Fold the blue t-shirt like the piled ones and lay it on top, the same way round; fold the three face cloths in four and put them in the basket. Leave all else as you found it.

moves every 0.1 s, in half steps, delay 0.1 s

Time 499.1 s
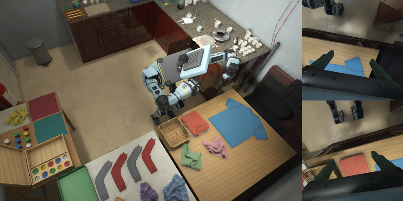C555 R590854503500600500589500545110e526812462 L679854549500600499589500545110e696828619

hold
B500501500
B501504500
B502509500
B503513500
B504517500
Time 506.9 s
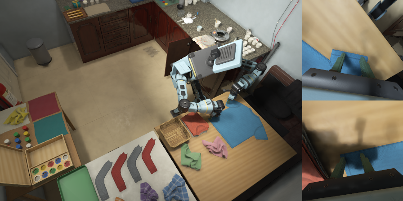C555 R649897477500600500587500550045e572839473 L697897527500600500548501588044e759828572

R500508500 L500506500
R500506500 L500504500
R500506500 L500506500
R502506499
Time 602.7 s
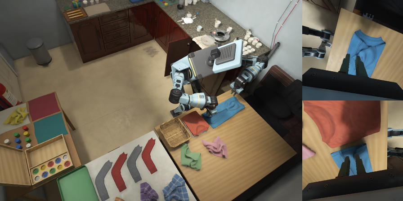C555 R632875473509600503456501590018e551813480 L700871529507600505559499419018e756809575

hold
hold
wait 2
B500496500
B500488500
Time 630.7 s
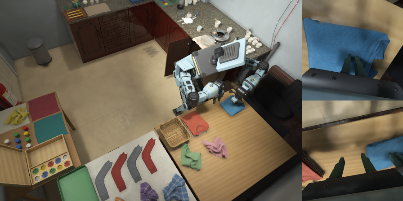C555 R660880510514597478584500554050e589823480 L707895516505600503584494554012e758818565

L502504499
hold
hold
hold
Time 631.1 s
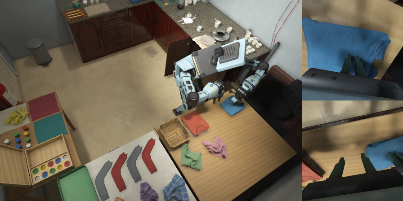C555 R660880510514597478584500554050e589823480 L707895516505600503584494554012e758819565

hold
L500502500
hold
L501502502500500500508
L506502504
L508502505500500500514
L508502505
L508502504500500500508
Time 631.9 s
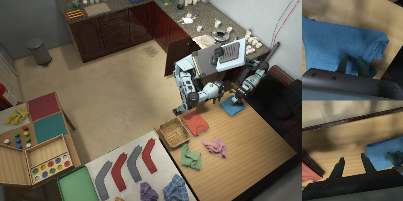C555 R660880510514597478584500554050e589823480 L708896517505600503584494554029e759819566

L508502505
L508502505500500500509
L508502505
L508502505502500499508
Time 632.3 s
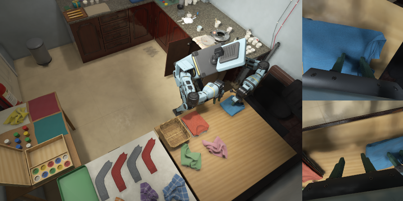C555 R660880510514597478584500554050e589823480 L710896518505600503584494554045e761819568

L508502505
L508502505499500498508
L510502505
L508502505500500500508
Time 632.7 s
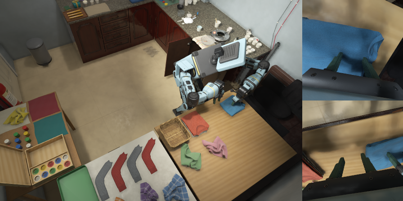C555 R660880510514597478584500554050e589823480 L711895519505600503584494554061e762819569

L508502505
L508502505502500499508
L510502505
L510502505500500500509
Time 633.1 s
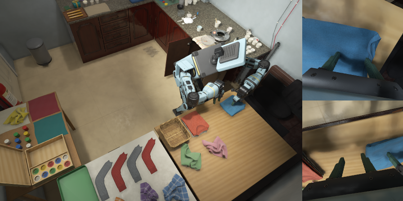C555 R660880510514597478584500554050e589823480 L713895520505600503584494554077e763819571

L510502505
L508502505501502497508
L508502505
L508502505499500498508
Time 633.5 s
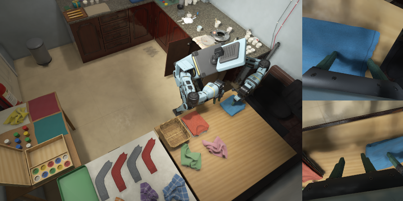C555 R660880510514597478584500554050e589823480 L715895521505600503584494554094e764819573

L509504507
L508502505502500499508
L510502505
L508502504
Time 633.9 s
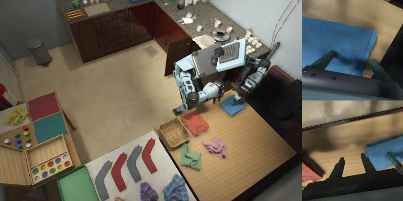C555 R660880510514597478584500554050e589823480 L717895522505600503584495554109e765819575

hold
hold
hold
R500500500500500500503 L503498501501506497500
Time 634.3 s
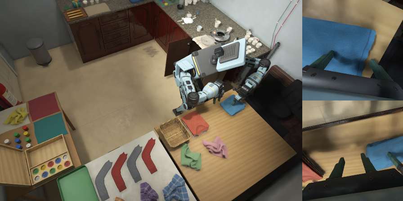C555 R660880510514597478584500554050e589823480 L717895523504600503584495554110e766819576

L501492502501512497500
L500482500500518500500
L499476498500526500500
R501500502498498501500 L497474497500532500500
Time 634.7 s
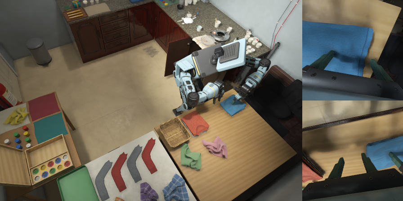C555 R660880510514597478584500554053e589823480 L717892523505600502589495545110e766819576

L494476496502534499500
L495478493500536500500
R502502499 L495482491501538502494e494490496
L492484490501538502500e494488496
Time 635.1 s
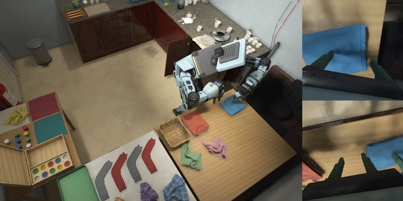C555 R660880510514597478584501554053e589823480 L716887522506600501598494520110e766817576

L491486488501536502488
R503500501 L491486486501536502500
L490486484503538501494
R503500501 L489488483503538501500
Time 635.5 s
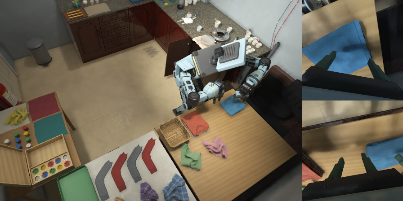C555 R661880511514597478584501554053e590823480 L715884519504600500600496491091e764816575

R503500501 L489490481501536504493
R504500501 L489492481501536504500
R504500501 L489492481501538502494
R504502501 L487492481501538502500e488496485
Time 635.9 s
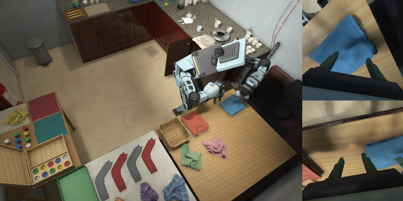C555 R661880511514597478584501554053e590823480 L712882515503600501593498464078e763816572

L486494480501536502493
R503500501 L486496480501536502500
R505500502 L489498481501536502494
L489498483501538502500
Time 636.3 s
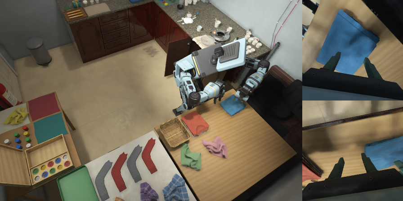C555 R662881511514597478584501554053e591823480 L709881511501600501579499439065e760816568

R504500501501500497500 L489500483503538501493
R504500501 L489500483502536499500
R504502501502500499500 L487500481502536499494e482498481
R507502502502500499500 L487500481504536499500
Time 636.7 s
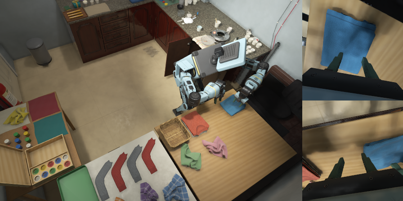C555 R663881511515597478584499554053e592823480 L707881507501600501559500420052e758818564

R507502502 L489500481504538499500
R505500502501498497500 L488500479502538499500
R505502502503498497500 L488502479502536499500
R507502502 L487502481504536499500
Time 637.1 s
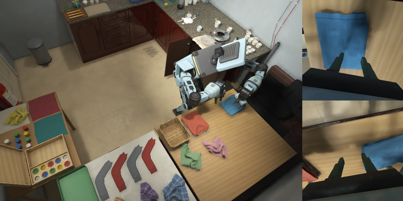C555 R665881512516597480583498555053e592824480 L704881502503600503534502406052e753819560

R507502502502500499500 L487500481504536499500
R508502504502500499500 L489500481502536499500e478500480
R507502502501500497500 L489500481502538499500e479498482
R509502501501500497500 L487500481504538499500e479500484
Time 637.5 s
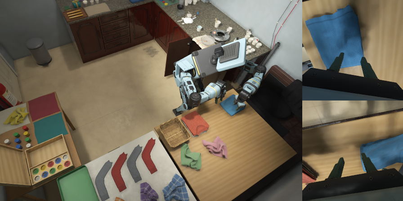C555 R666881512517597481583496555053e593825480 L702881498505600505507504400052e749820555

R509504501 L489500483504536499500
R510504503502498499500 L489500483502536499500
R510502503504498499500e505496502 L490500484502538499500
R510504503 L488500485503538497500
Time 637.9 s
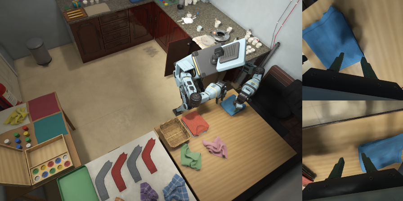C555 R668882513518597483583494556053e594826480 L699881494507600505479506402052e745820552

R510504503501500497500 L488502485503536497500
R510506503503500497500 L491506486501536497500
R511508502503498497500 L493508486501536496500
R513510502503498497500 L491510486502536495500
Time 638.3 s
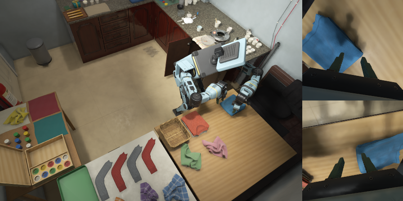C555 R670883513520597485583492556053e595826480 L697882491510599504453509412052e741821549

R513512502504500499500 L491514488502536495500e484500491
R514514503506500498500 L491516488501536496500
R515514505 L491516488501536496500
R512512504503498497500 L492516490501534496500
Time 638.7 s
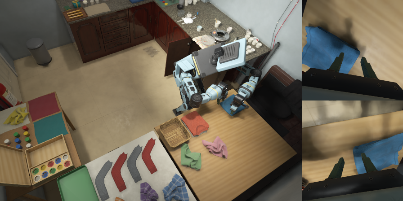C555 R673886514521597488582489556053e596829480 L695884488515599502431512428052e737822546

R511512502 L493514492501530497500
R509510501 L495510493501522497500
R507506502502500499500 L497508497501514497500
L497504499499508498500
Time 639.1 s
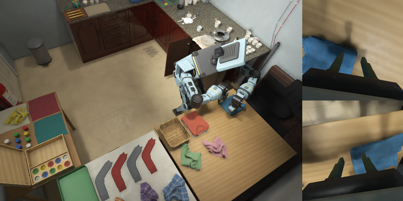C555 R675888514523597489582487556053e598831480 L694887487518598500419514443052e735824545

R500502500
hold
hold
R501504497 L500504500
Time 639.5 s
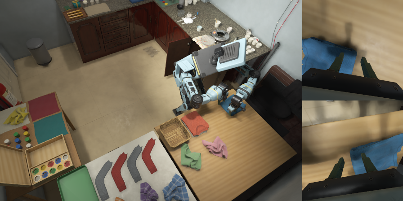C555 R676889514523597490582487556053e598831480 L694888487518598499418515445052e735824545

R501510497 L500510500
R501516497 L498516501
R503518497 L496518501501500502500
R503518497 L496520501
